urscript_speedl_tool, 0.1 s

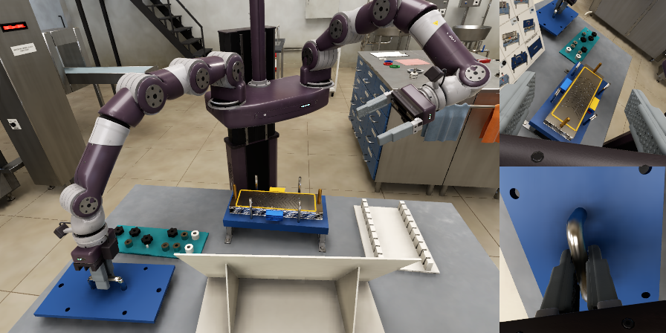R -379 580 441, -1 99 -15, 8 15 99, 14. L 280 278 625, -91 41 -7, -19 -29 94, 94. Base. Camera 651, -2 52 85, 100 4 0

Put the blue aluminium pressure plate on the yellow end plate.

speedl(in_tool([0.000, 0.000, 0.000, 0.00, 0.00, 0.00]), a=5) # right
rq_move(254) # right
speedl(in_tool([0.000, 0.000, 0.000, 0.00, 0.00, 0.00]), a=5) # left
rq_move(1) # left
set_base([0.000, 0.000, 0.00])
